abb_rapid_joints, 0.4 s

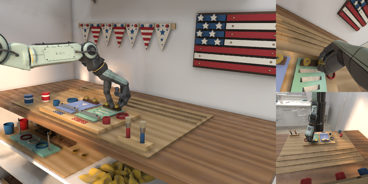R joints -18 2 89 -16 -56 26, 584 138 65, 2 0 -100, 100 -6 2, 16, tips 19 39 148, 31 74 150, 8 74 150, -13 51 67. Torso joints 811. Base. Camera 192 -825 380, 45 86 -24, 89 -46 2
MoveAbsJ [-18.4,2.3,89.1,-15.8,-56.1,26.3], vmax, fine, tool0;
g_MoveTo 16.2;
Set_thumb [19.4,38.9,148.5];
Set_index [30.9,74.2,149.9];
Set_middle [7.5,74.1,149.6];
Set_ring [-13.3,51.1,67.4];
Set_torso [811.0];
Set_base [0.0,0.0,0.0];

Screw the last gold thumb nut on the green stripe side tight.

MoveAbsJ [-25.8,6.7,83.7,-33.2,-69.6,61.3], vmax, fine, tool0;
g_MoveTo 1.4;
Set_thumb [21.6,53.1,144.5];
Set_index [30.0,67.4,147.6];
Set_middle [8.2,67.7,146.5];
Set_ring [-13.3,50.8,67.8];
Set_base [-0.1,0.0,0.0];
